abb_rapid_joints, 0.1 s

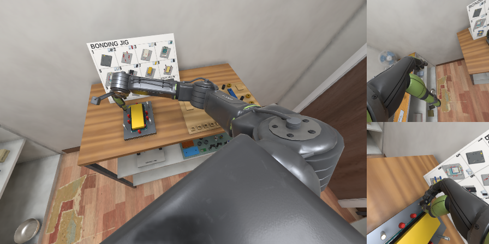R joints 61 19 -65 78 34 -70 47, 611 -59 70, 0 0 -100, 99 13 0, 10, tips 15 33 124, 23 58 125, 6 57 125, -10 43 56, -22 42 51. L joints 126 70 -73 101 92 -105 31, 402 371 477, 0 0 -100, -100 0 0, 96, tips 15 12 123, 21 -106 124, 4 -106 125, -13 -107 122, -28 -104 102. Torso joints 425. Base. Head -37 56. Camera 80 -40 582, 44 -33 -83, -60 -80 0
T_ROB_R: MoveAbsJ [60.6,19.1,-65.1,78.3,33.6,-70.1,46.5], vmax, fine, tool0;
T_ROB_R: g_MoveTo 9.7;
T_ROB_R: Set_thumb [14.8,32.9,124.3];
T_ROB_R: Set_index [23.4,58.3,125.2];
T_ROB_R: Set_middle [6.0,56.9,125.1];
T_ROB_R: Set_ring [-9.8,42.7,55.6];
T_ROB_R: Set_little [-21.8,41.8,50.7];
T_ROB_L: MoveAbsJ [125.6,70.2,-73.5,100.7,92.4,-105.0,30.8], vmax, fine, tool0;
T_ROB_L: g_MoveTo 96.0;
T_ROB_L: Set_thumb [15.1,12.0,123.1];
T_ROB_L: Set_index [21.1,-105.7,124.2];
T_ROB_L: Set_middle [4.0,-106.2,125.3];
T_ROB_L: Set_ring [-12.5,-106.9,121.5];
T_ROB_L: Set_little [-28.1,-104.4,102.2];
Set_torso [425.0];
Set_base [0.0,0.0,0.0];
Set_head [-36.5,56.2];

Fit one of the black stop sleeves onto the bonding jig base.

T_ROB_R: MoveAbsJ [60.1,18.9,-65.3,77.8,33.2,-69.4,46.6], vmax, fine, tool0;
T_ROB_R: g_MoveTo 0.0;
T_ROB_R: Set_thumb [15.3,46.8,120.3];
T_ROB_R: Set_index [22.2,52.1,123.2];
T_ROB_R: Set_middle [5.7,49.8,121.7];
T_ROB_R: Set_ring [-10.0,42.6,55.6];
T_ROB_R: Set_little [-21.1,40.9,51.3];
